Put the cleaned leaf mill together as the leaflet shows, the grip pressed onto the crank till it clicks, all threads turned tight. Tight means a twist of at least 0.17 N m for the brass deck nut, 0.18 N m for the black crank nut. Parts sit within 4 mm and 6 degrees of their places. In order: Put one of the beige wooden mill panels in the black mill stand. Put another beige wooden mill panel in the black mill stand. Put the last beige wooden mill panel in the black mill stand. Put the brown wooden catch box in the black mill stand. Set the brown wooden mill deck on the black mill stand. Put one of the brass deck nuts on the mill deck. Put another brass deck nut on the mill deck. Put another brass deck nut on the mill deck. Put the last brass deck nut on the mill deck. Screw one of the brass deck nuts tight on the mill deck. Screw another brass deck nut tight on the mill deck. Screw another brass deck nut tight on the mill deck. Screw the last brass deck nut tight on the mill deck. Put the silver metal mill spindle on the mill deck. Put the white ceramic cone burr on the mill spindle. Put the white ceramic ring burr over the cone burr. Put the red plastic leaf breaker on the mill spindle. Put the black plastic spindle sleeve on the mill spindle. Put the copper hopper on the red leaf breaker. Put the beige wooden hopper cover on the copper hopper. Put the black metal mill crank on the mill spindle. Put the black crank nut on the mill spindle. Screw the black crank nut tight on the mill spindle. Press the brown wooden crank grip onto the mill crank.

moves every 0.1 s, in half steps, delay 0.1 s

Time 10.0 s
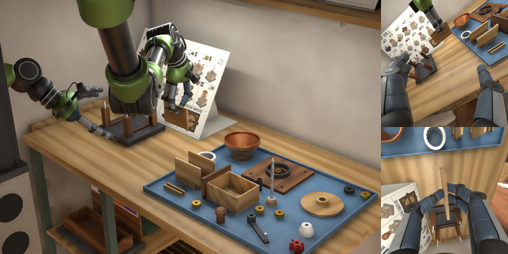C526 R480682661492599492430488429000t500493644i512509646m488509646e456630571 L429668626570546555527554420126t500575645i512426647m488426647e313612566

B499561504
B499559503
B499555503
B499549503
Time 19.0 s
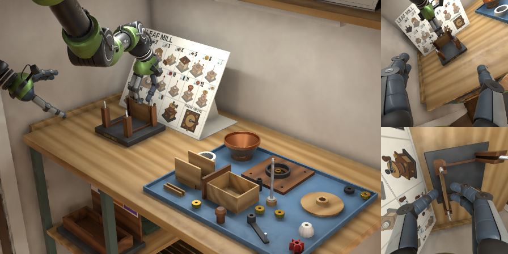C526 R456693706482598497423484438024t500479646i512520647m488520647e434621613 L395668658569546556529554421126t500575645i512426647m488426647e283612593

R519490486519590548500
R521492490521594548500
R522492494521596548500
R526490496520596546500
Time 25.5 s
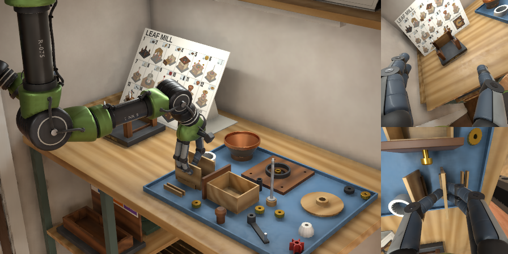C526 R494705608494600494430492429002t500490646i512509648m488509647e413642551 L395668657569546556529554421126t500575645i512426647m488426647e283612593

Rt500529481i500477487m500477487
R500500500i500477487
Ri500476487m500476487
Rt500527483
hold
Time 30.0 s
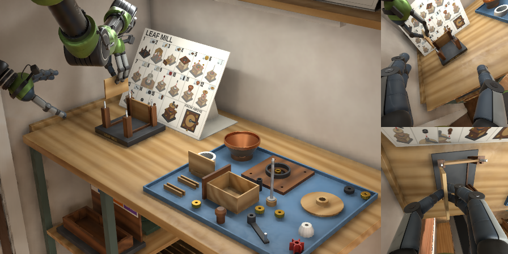C526 R434677710506600494572491431000t500492645i512509647m488509647e430619616 L395669658569546556529554421126t500575645i512426647m488426647e283612593

Rt500525485i500475486m500475486
hold
hold
R497498494498500496500
R497498492493500495500
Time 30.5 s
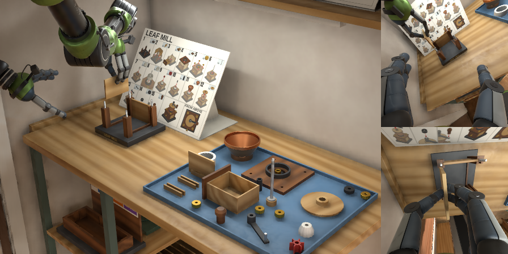C526 R435677710507600493572491431000t500492645i512509647m488509647e430619616 L395669658569546556529554421126t500575645i512426647m488426647e283612593

R495500492
R497504494
R498518496
R500528496
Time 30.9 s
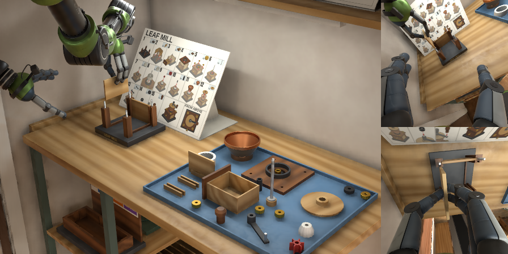C526 R434678709509599491572487432000t500492645i512509647m488509647e429618617 L395669658569546556529554421126t500575645i512426647m488426647e283612593

R500530496
R500524496
R500514498
hold
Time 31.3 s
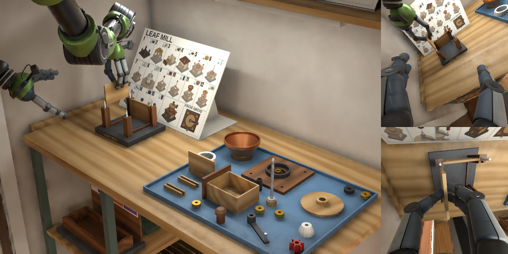C526 R434682709509599490572487432000t500492645i512509647m488509647e429618617 L395669658569546556529554421126t500575645i512426647m488426647e283612593

hold
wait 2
R502504496502500498500
R502510496
R500514496
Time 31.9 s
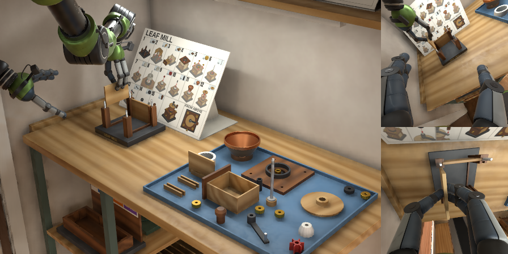C526 R434683709509599491572487432000t500492645i512509647m488509647e429618617 L395669658569546556529554421126t500575645i512426647m488426647e283612593

R500514496
hold
hold
hold
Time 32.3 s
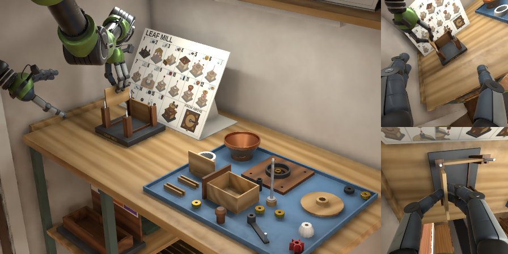C526 R434685709509599491572487432000t500492645i512509647m488508647e429618617 L395669658569546556529554421126t500575645i512426647m488426647e283612593

hold
R500518498
R500536498
R500552498
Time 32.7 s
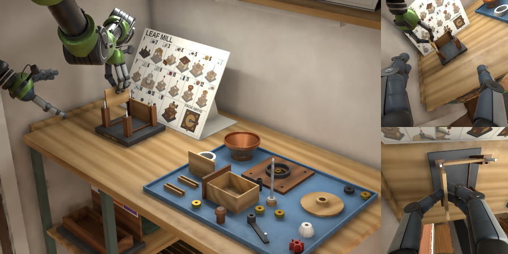C526 R434687709509599491572487432000t500492645i512509647m488508647e429618617 L395668658569546556529554421126t500575645i512426647m488426647e283612593

R500556496
R502558496
R502556496
R502548496
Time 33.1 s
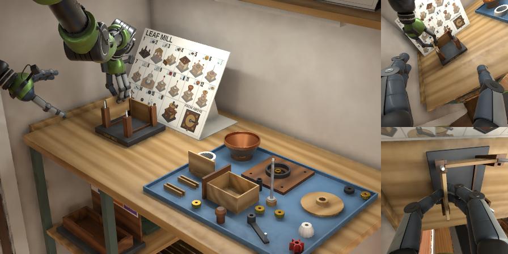C526 R434697709509599491572487432000t500492645i512509647m488508647e429616620 L395669658569546556529554421126t500575645i512426647m488426647e283612593

R500536496
hold
hold
hold
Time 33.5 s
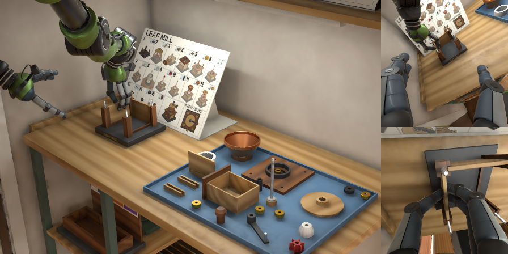C526 R434701709510599491572487432000t500492645i512509647m488508646e430614622 L395669658569546556529554421126t500575645i512426647m488426647e283612593

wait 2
Rt500513494i500487494m500487494
Rt500499500i500499500m500499500
Rt500499500i500501500m500501500
Rt500498500i500503500m500503500
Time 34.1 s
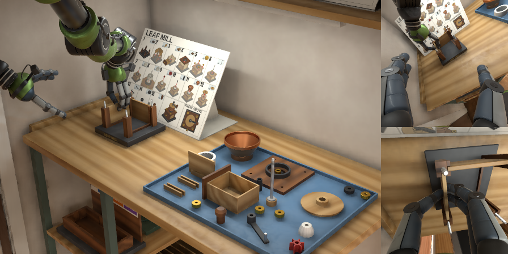C526 R434701709510599491572487432002t500490645i512509647m488509647e430614622 L395669658569546556529554421126t500575645i512426647m488426647e283612593

Rt500497500i500504500m500504500
Rt500492500i500508500m500508500
Rt500492500
hold
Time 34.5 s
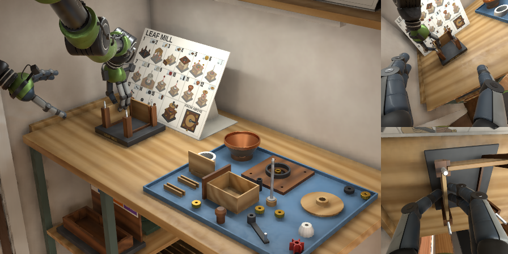C526 R434701709510599491572487432013t500485645i512515647m488515647e430614622 L395669658569546556529554421126t500575645i512426647m488426647e283612593

Rt500498500i500502500
hold
hold
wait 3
R500486498
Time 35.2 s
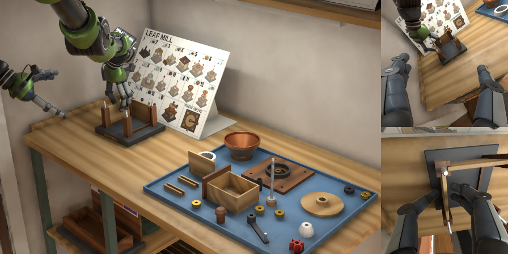C526 R434701709510599491572487432020t500481645i512518647m488518647e430614622 L395669658569546556529554421126t500575645i512426647m488426647e283612593

R500464498
R503442492500508500500t500498501i500502500m500502500
R510426479496520500500
R530428451492538503500t500498500
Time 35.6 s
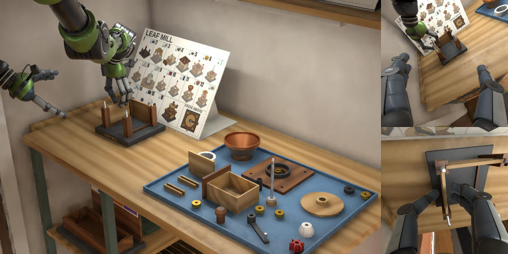C526 R435695709509599491569487429023t500480646i512519647m488519647e429618618 L395669658569546556529554421126t500575645i512426647m488426647e283612593

R558446414490556503500
R585470383490568505500
R604490364491574507500
R613502355493576509500
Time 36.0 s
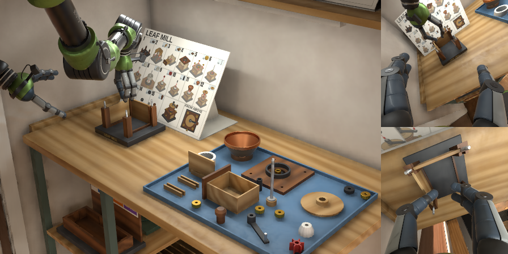C526 R445688694502599484544485412024t500479645i512520647m488520647e431628603 L395668658569546556529554421126t500575645i512426647m488426647e283612593

R617508352493574509500
R617508352497572510500
R617508354499570508500
R615506355501570508500
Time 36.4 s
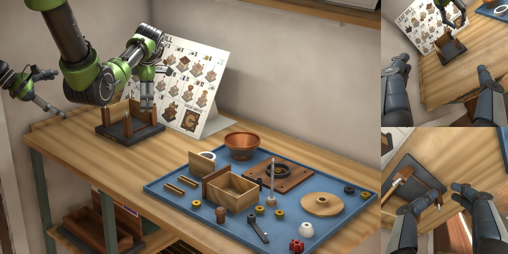C526 R463689672490598484508485401024t500479645i512520647m488520647e434636585 L395668657569546556529554421126t500575645i512426647m488426647e283612593

R615506353503568508500
R615504353505568508500
R612502351507566505500
R610498351507564505500
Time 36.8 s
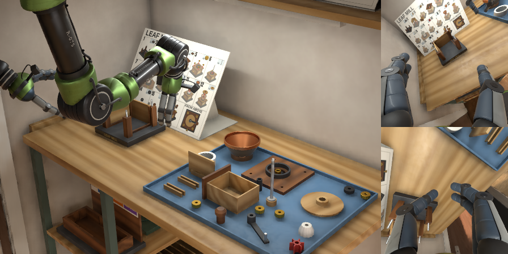C526 R481690649481598492472487405024t500479645i512520647m488520647e432640571 L395668657569546556529554421126t500575645i512426647m488426647e283612593

R608496349508564503500
R603496354510560501500
R593500361510556499500
R574512387508546497500
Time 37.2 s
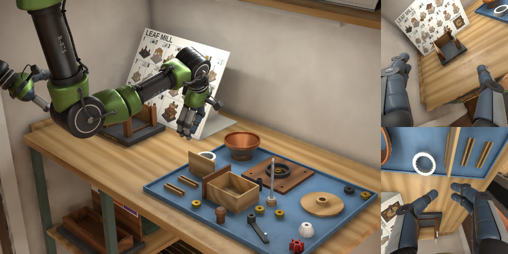C526 R497689627478598504443491418024t500479645i512520647m488520647e429642561 L395668657569546556529554421126t500575645i512426647m488426647e283612593

R547532423504532498500
R524536460502518498500
R510530483
hold
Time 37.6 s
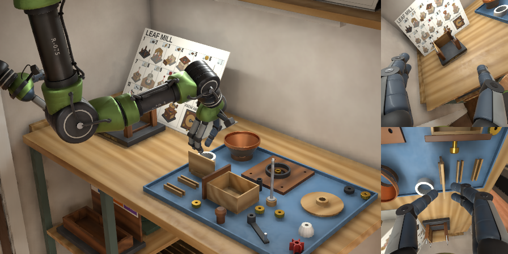C526 R503694618480598509432493427024t500479645i512520647m488520647e427642559 L395668657569546556529554421126t500575645i512426647m488426647e283612593

hold
hold
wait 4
R498500502
hold
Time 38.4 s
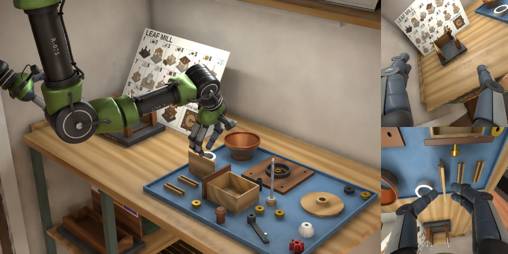C526 R504695618480598509432493427024t500479645i512520647m488520647e427642559 L395668657569546556529554421126t500575645i512426647m488426647e283612593

hold
hold
hold
R500516500
R500532498500500502500
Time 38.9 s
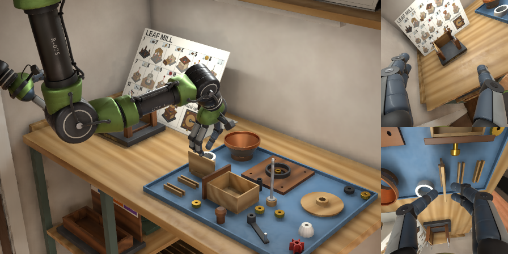C526 R504695618480598509432493427024t500479645i512520647m488520647e427642559 L395668657569546556529554421126t500575645i512426647m488426647e283612593

R498546498
R498550498
R498544498
R500534498t500504500i500495500m500495500
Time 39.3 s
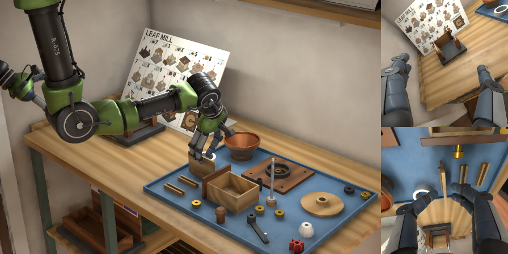C526 R504703618479597509432492427024t500479645i512520647m488520647e427642559 L395668657569546556529554421126t500575645i512426647m488426647e283612593

R500520500t500505500i500494500m500494500
Rt500505500i500494500m500494500
Rt500505500i500494499m500494499
Rt500505500i500494499m500494499
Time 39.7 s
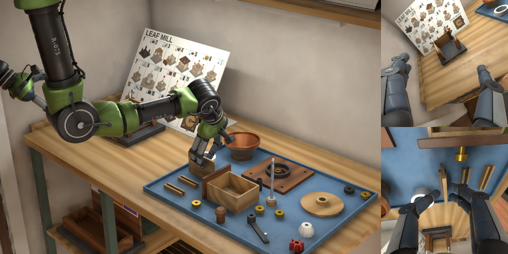C526 R504705618479597509432492427013t500484645i512514647m488514647e428642559 L395668657569546556529554421126t500575645i512426647m488426647e283612593

Rt500505500i500494500m500494500
Rt500505500i500495500m500495500
Rt500505500i500495500m500495500
Rt500501500i500499500m500499500
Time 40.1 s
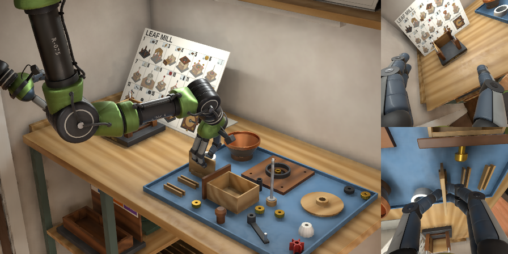C526 R504705618479597509432492427003t500489646i512509647m488509647e428642559 L395668657569546556529554421126t500575645i512426647m488426647e283612593

Rt500511495i500491496m500491496
Rt500522487i500482491m500483491
Rt500529481i500477487m500477487
Rt500527483
Ri500477488
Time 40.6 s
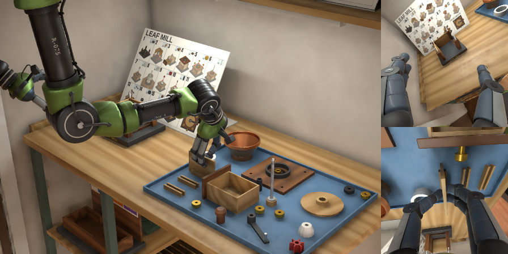C526 R504705618479597509432492427000t500491644i512508646m488508646e427642559 L395668657569546556529554421126t500575645i512426647m488426647e283612593

Ri500477487
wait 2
R500474500
R498450504
R490424525500492500500
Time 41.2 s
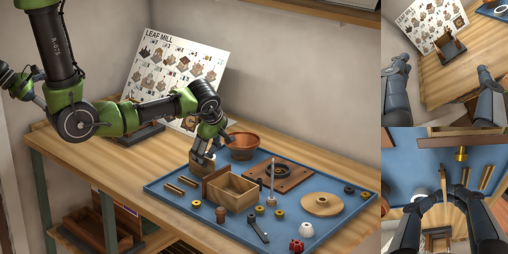C526 R504704618479597509432492427000t500491644i512508646m488508646e427642559 L395668657569546556529554421126t500575645i512426647m488426647e283612593

R477414554500480500500
R455420595500464500500
R436434627500450500500
R418452648500438502500
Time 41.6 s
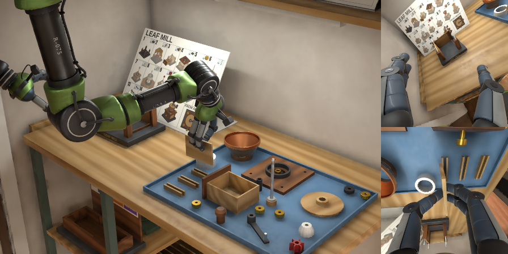C526 R500692627479598507440493420000t500491644i512508646m488508646e430641562 L395668657569546557529554421126t500575645i512426647m488426647e283612593

R406466656500428502500
R398476656500418502500
R392480655502412502500
R388478653502406502500
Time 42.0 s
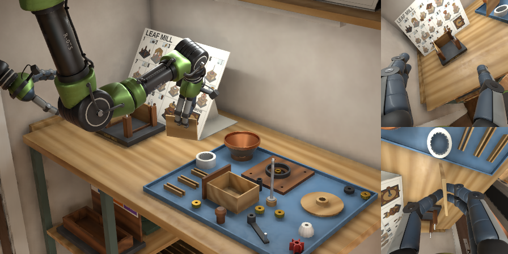C526 R486686650478597497475492404000t500491644i512508646m488508646e436639574 L395668657569546557529554421126t500575645i512426647m488426647e283612593

R384474650502400502500
R383462646502396502500
R386450637502394502500
R399440622502398502500
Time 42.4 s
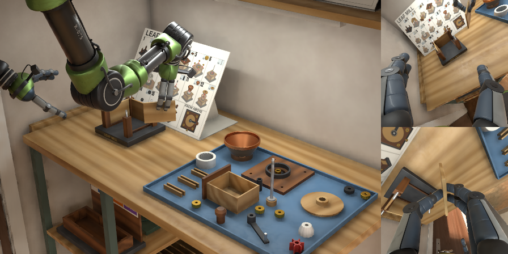C526 R469682673482597486528492404000t500491644i512508646m488508646e440632593 L395668657569546557529554421126t500575645i512426647m488426647e283612593

R415438600502408502500
R440464570502432502500
R462494542502454502500
R482510518t500525485i500476487m500477487
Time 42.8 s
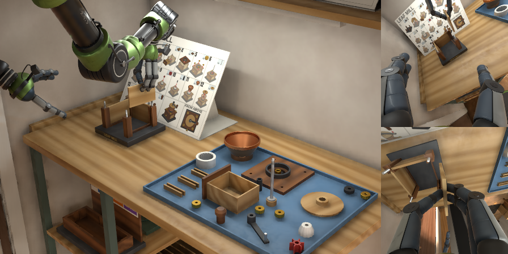C526 R456675689490597480568492427000t500491644i512508646m488508646e441623608 L395669658569546556529554421126t500575645i512426647m488426647e283612593

hold
R498504500
hold
hold
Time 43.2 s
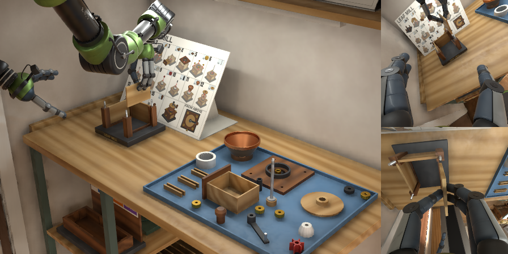C526 R455676690491597480573493432000t500491644i512508646m488508646e441622609 L395668658569546556529554421126t500575645i512426647m488426647e283612593

hold
R500502496498498498500
R497504494495498494500
R497506494
R498510496498498496500
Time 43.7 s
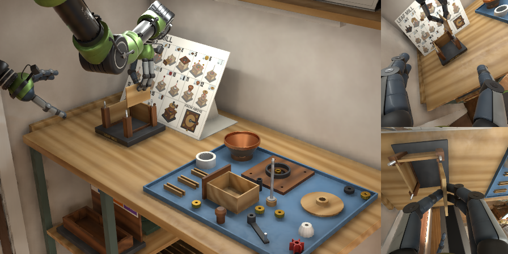C526 R455677690492597478573491433000t500491644i512508646m488508646e441622610 L395668658569546556529554421126t500575645i512426647m488426647e283612593

R500520498
R500528498
R500530498
R500524498
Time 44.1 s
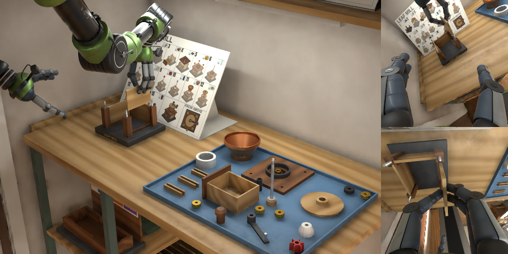C526 R454680690493597477574490433000t500491644i512508646m488508646e441621610 L395668658569546556529554421126t500575645i512426647m488426647e283612593

R500514498
hold
hold
R500500496
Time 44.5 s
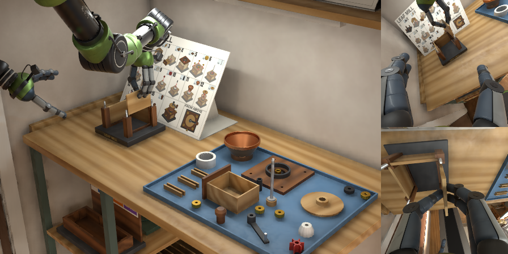C526 R454683690493597477574490433000t500491644i512508646m488508646e441621610 L395668658569546556529554421126t500575645i512426647m488426647e283612593

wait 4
R500498496
hold
hold
hold
R500504498
R500508498
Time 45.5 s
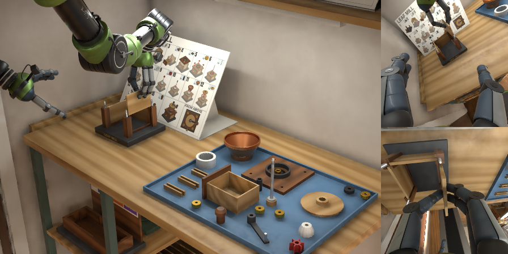C526 R454683690493597477574490433000t500491644i512508646m488508646e441621610 L395668658569546556529554421126t500575645i512426647m488426647e283612593

R500512498
R500512498500502500500
hold
hold
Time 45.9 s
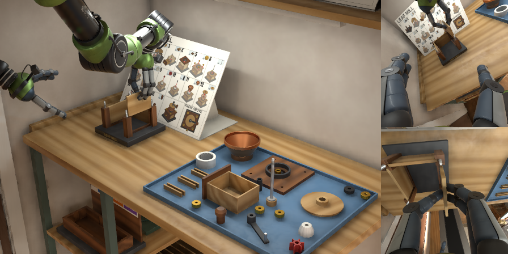C526 R455685690493597478573490433000t500491644i512508646m488508646e441621611 L395668658569546556529554421126t500575645i512426647m488426647e283612593

hold
hold
hold
R500518496
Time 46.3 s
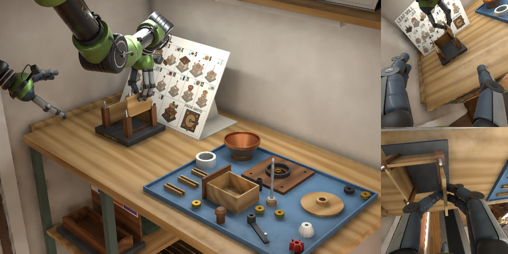C526 R455685690493597477573490433000t500491644i512508646m488508646e441621610 L395668658569546556529554421126t500575645i512426647m488426647e283612593

R500536496
R500552496
R500558498t500525486m500476487
R500560498
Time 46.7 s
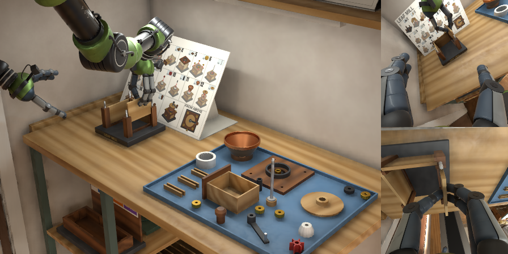C526 R455692690493597477573490433000t500491644i512508646m488508646e441620611 L395668658569546556529554421126t500575645i512426647m488426647e283612593

R500558496
R500548496
R500534496
R500520498
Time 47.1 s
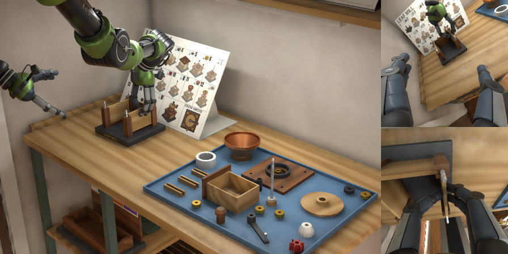C526 R455700690493597477573490433000t500491644i512508646m488508646e442618614 L395668658569546556529554421126t500575645i512426647m488426647e283612593

hold
hold
hold
R500500496
hold
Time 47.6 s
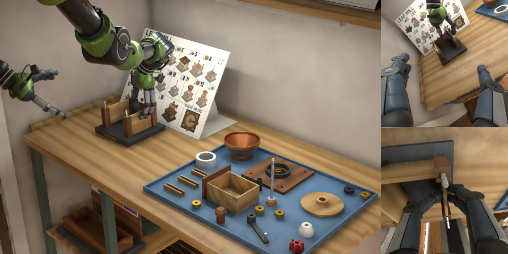C526 R455701690493597477573490433000t500491644i512508646m488508646e442618614 L395668658569546556529554421126t500575645i512426647m488426647e283612593

Rt500519490i500481490m500481490
Rt500507497i500493497m500493497
Rt500499500i500501500m500501500
Rt500498500i500502500m500502500
Rt500497500i500503500m500503500
Rt500497500i500504500m500504500
Rt500492500i500508500m500508500
Rt500494500
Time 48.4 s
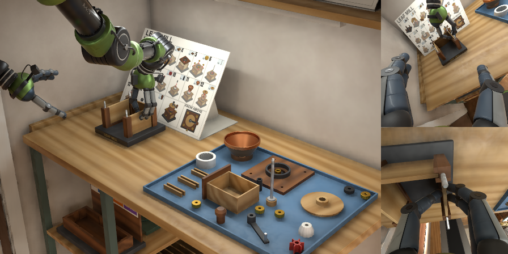C526 R455702690493597477573490433009t500486645i512512647m488512646e442618614 L395669658569546556529554421126t500575645i512426647m488426647e283612593

hold
Rt500499501
hold
hold
hold
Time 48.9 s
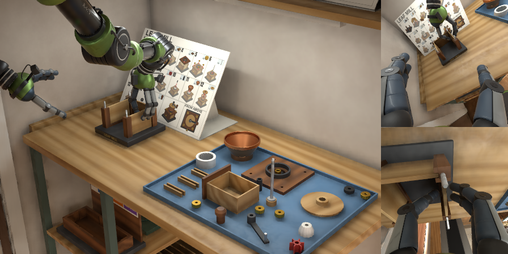C526 R455701690493597477573490433020t500481646i512518647m488518646e442618614 L395668658569546556529554421126t500575645i512426647m488426647e283612593

R500496498
R500494498
R500476498
R500456496t500496500i500504500m500504500
R509436491502504498500t500488500i500512500m500512500
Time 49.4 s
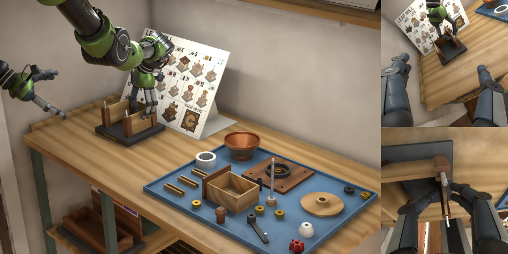C526 R455699690493597478573490433021t500480646i512519647m488519646e442619613 L395668658569546556529554421126t500575645i512426647m488426647e283612593

R522424478502508496500t500480500i500520500m500520500
R552424451505520491500t500475500i500525500m500525500
R577432422507530487500t500473500i500527500m500527500
R596446394509540485500t500475500i500525500m500525500
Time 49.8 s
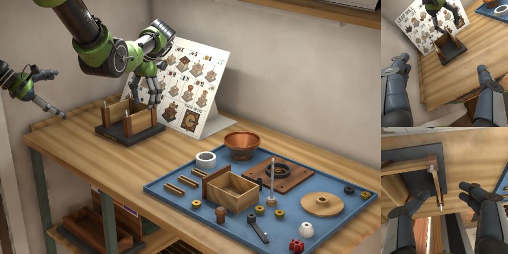C526 R461688685495598480567489427073t500454646i512544647m488544647e441626604 L395669658569546556529554421126t500575645i512426647m488426647e283612593

R603456376508548483500t500484499
R604468364508554483500
R601478358506558483500
R597486354504560484500
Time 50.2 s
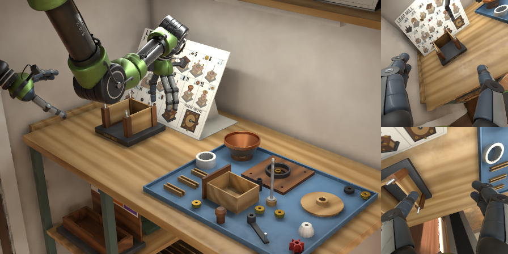C526 R477682666499599487544488411105t500438645i512560647m488560647e439635585 L396668657569546556529554421126t500575645i512426647m488426647e283612593

R592490351505562485500
R588494349503566488500
R586500347503568490500
R584504345503570492500
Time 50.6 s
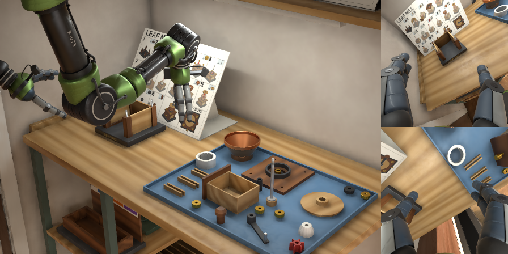C526 R491681643501599489511489401105t500438645i512560647m488560647e434640570 L395668657569546556529554421126t500575645i512426647m488426647e283612593

R582508344504572496500
R580514344506574497500
R578518344508576501500
R576526344510578503500
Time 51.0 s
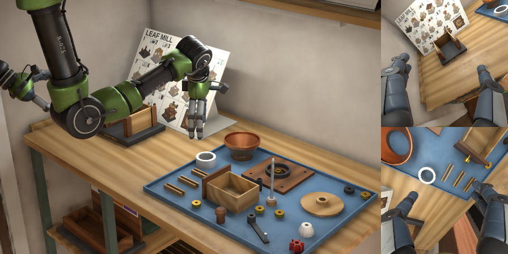C526 R504682619498600493472492404105t500438645i512560647m488560647e429642561 L395668657569546556529554421126t500575645i512426647m488426647e283612593

R572534349513578505500
R562544366515572505500
R552552389516562504500
R533558425512546503500
